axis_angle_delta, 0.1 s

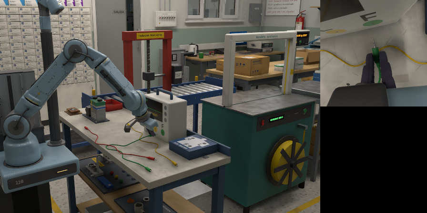R 287 535 53, -1 45 -89, 100 0 -1, 11. Base. Camera 1550 -263 587, -80 54 -26, 56 83 0

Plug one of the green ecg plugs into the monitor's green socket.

position: 0.0 0.0 0.0; rotation: 0.01 0.00 -1.00 0.4; gripper: 0.0
base: 0.0 0.0 0.0
